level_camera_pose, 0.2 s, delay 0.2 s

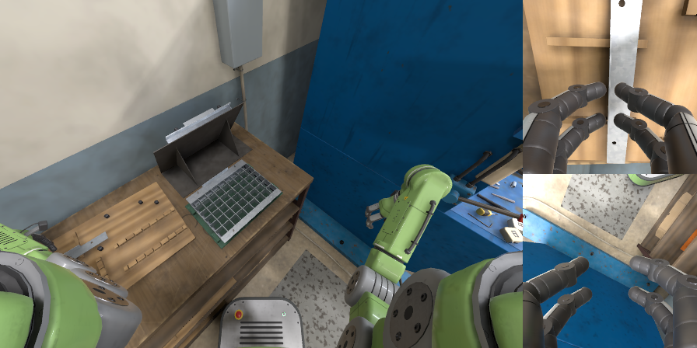R 420 670 287, 0 100 0, -97 0 22, 40, tips 18 -28 146, 18 28 147, -18 28 147, -18 -28 147. L -708 704 185, 0 100 0, 67 0 -75, 8, tips 18 12 146, 18 -12 146, -18 -12 146, -18 12 147. Base. Head 0 53. Camera 778, 1 80 60, 100 -1 0
R605668322500600500403500522040t500500500i500500500m500500500r500500500 L323676296500600500567500425008t500500500i500500500m500500500r500500500 B500500500 E500500

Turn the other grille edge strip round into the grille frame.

L323680296500600500567500425008t500499500r500499500
